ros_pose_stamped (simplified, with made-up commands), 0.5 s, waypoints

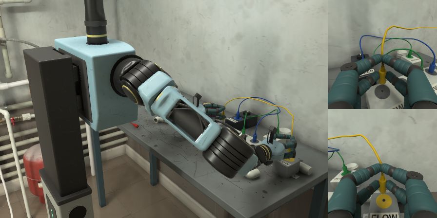R 599 -344 969, 100 -1 -4, -1 -100 -1, 0, tips 18 -7 128, 19 3 127, -19 12 130, -19 -11 130. L 605 4 968, 91 -42 -3, -42 -91 3, 0, tips 18 5 128, 19 -7 129, -19 -11 130, -19 12 130. Base. Camera -327 -917 1511, 52 77 -38, 82 -57 -2
right_pose: {position: {x: 0.5986, y: -0.3438, z: 0.9689}, orientation: {x: -0.721, y: 0.006, z: -0.693, w: 0.002}}
right_gripper: {position: 0.0000}
right_thumb: {thumb_x: 0.0184, thumb_y: -0.0070, thumb_z: 0.1279}
right_index: {index_x: 0.0186, index_y: 0.0034, index_z: 0.1273}
right_middle: {middle_x: -0.0186, middle_y: 0.0121, middle_z: 0.1301}
right_ring: {ring_x: -0.0186, ring_y: -0.0112, ring_z: 0.1304}
left_pose: {position: {x: 0.6052, y: 0.0042, z: 0.9678}, orientation: {x: 0.703, y: -0.147, z: 0.677, w: 0.160}}
left_gripper: {position: 0.0000}
left_thumb: {thumb_x: 0.0185, thumb_y: 0.0054, thumb_z: 0.1280}
left_index: {index_x: 0.0186, index_y: -0.0070, index_z: 0.1292}
left_middle: {middle_x: -0.0186, middle_y: -0.0110, middle_z: 0.1301}
left_ring: {ring_x: -0.0186, ring_y: 0.0124, ring_z: 0.1302}
base: {forward: 0.0000, left: 0.0000, turn_left: 0.000}

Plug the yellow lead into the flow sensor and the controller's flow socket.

right_pose: {position: {x: 0.5975, y: -0.3454, z: 0.9469}, orientation: {x: -0.721, y: 0.006, z: -0.693, w: 0.002}}
right_thumb: {thumb_x: 0.0181, thumb_y: 0.0167, thumb_z: 0.1124}
right_index: {index_x: 0.0186, index_y: -0.0292, index_z: 0.0983}
right_middle: {middle_x: -0.0186, middle_y: -0.0298, middle_z: 0.0971}
right_ring: {ring_x: -0.0186, ring_y: 0.0307, ring_z: 0.0963}
left_pose: {position: {x: 0.6069, y: 0.0030, z: 0.9418}, orientation: {x: 0.703, y: -0.147, z: 0.677, w: 0.160}}
left_thumb: {thumb_x: 0.0186, thumb_y: -0.0186, thumb_z: 0.1118}
left_index: {index_x: 0.0186, index_y: 0.0303, index_z: 0.0979}
left_middle: {middle_x: -0.0186, middle_y: 0.0294, middle_z: 0.0972}
left_ring: {ring_x: -0.0186, ring_y: -0.0293, ring_z: 0.0973}
base: {forward: 0.0000, left: -0.0004, turn_left: 0.000}
